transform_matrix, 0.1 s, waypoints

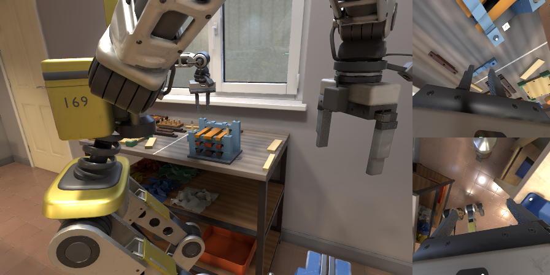R 398 -284 231, 0 0 -100, 0 -100 0, 110. L 292 445 173, 1 15 -99, -100 4 0, 33. Base. Camera 86 -614 402, 19 93 -33, 98 -21 -4
right matrix: 1.000 0.000 -0.001 0.398 0.000 -1.000 0.000 -0.284 -0.001 0.000 -1.000 0.231; gripper: 0.110
left matrix: -0.040 -0.999 0.006 0.292 -0.987 0.041 0.153 0.445 -0.153 0.000 -0.988 0.173; gripper: 0.033
base: 0.000 0.000 0.000

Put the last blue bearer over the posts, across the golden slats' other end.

right matrix: 1.000 0.000 0.000 0.398 0.000 -1.000 0.000 -0.284 0.000 0.000 -1.000 0.231
left matrix: -0.202 -0.979 0.038 0.283 -0.963 0.205 0.176 0.466 -0.180 -0.001 -0.984 0.154
